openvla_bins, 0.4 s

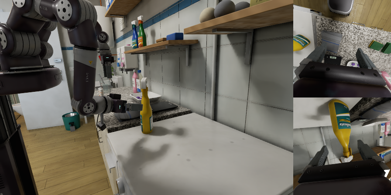R -68 38 691, 64 7 76, -76 -8 65, 94. L -242 -136 968, 6 97 24, -41 -19 89, 94. Camera 357, -6 -97 -24

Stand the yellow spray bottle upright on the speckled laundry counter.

122 114 124 157 137 109 255 128 128 128 128 128 128 255
